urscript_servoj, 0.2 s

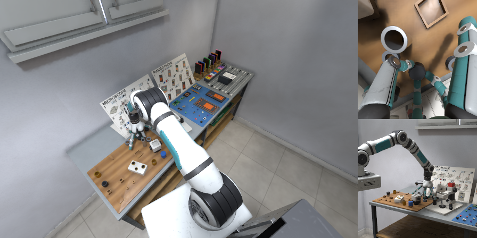R joints -8 64 72 4 50 -19, 668 105 28, -12 4 -99, 91 41 -9, 35, tips 0 -25 147, 110 -36 132, 15 21 147, -15 21 146, -111 -36 131. Torso joints 721. Base. Camera 12 150 904, 58 -32 -75, -48 -88 0
servoj([-0.1460, 1.1245, 1.2567, 0.0762, 0.8680, -0.3295])
rq_move(199)
set_thumb([0.000, -0.025, 0.147])
set_index([0.110, -0.036, 0.132])
set_middle([0.015, 0.021, 0.147])
set_ring([-0.015, 0.021, 0.146])
set_little([-0.111, -0.036, 0.131])
set_torso([0.721])
set_base([0.000, 0.000, 0.0000])

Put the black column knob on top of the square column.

rq_move(223)
set_thumb([0.000, -0.008, 0.138])
set_index([0.104, -0.034, 0.137])
set_middle([0.005, 0.008, 0.139])
set_ring([-0.007, 0.009, 0.140])
set_little([-0.105, -0.034, 0.136])
set_base([0.000, 0.000, -0.0001])
